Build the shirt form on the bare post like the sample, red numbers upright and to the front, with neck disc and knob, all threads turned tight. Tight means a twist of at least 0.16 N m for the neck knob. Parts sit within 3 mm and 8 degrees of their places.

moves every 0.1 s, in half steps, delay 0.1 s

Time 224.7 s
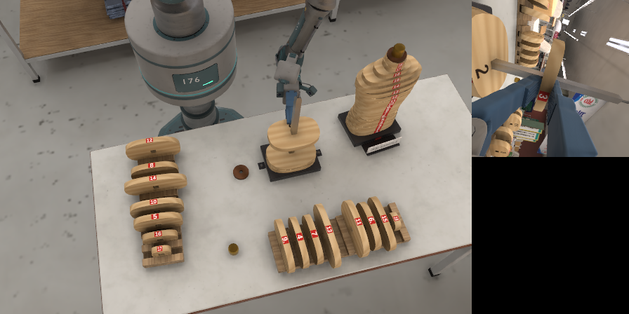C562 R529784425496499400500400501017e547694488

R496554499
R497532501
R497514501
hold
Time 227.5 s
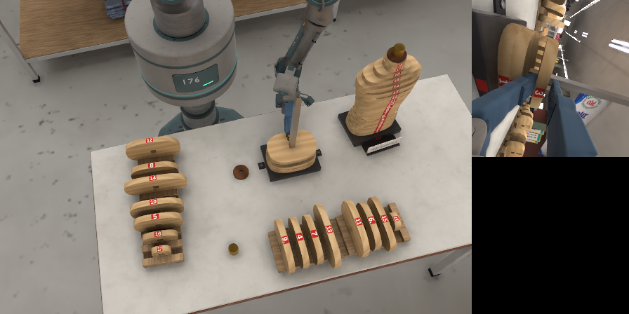C562 R529795429497500400500400500025e548702495

R427506523533494515500
R396506485550496521500
R385498449560502528500
R398488421561506526500
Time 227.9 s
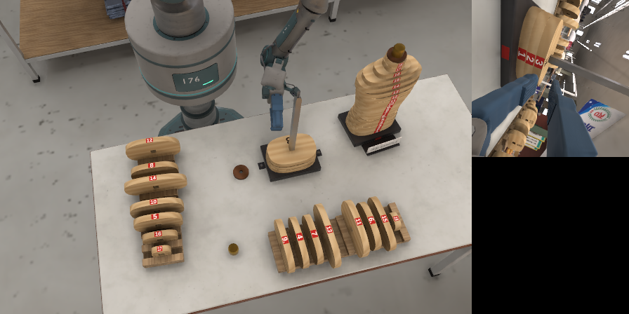C562 R514796431499525403512404475023e546688486

R424478402557502520500
R457472389548494514500
R483466378541480512500
R507464372532466512500
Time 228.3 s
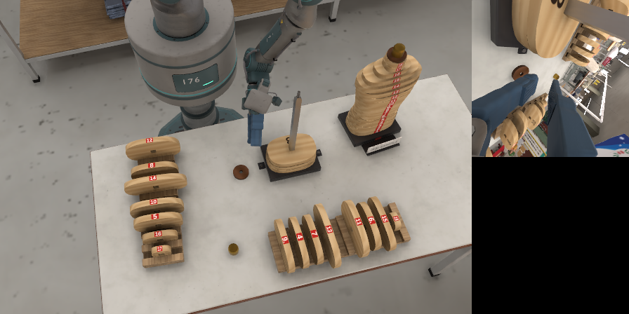C562 R501792409495559420526423442023e521659444

R525464370525452514500
R543470373521442519500
R552476378517432522500
R558480390515428527500
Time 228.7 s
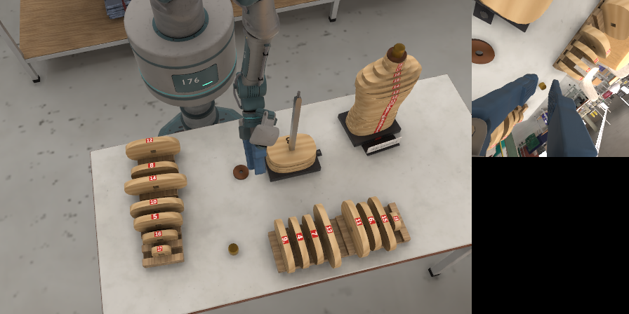C562 R507786382512573433555439444023e493643430

R557488402514430531500
R561492414515432534500
R559500424516432536500
R557502436514438536500
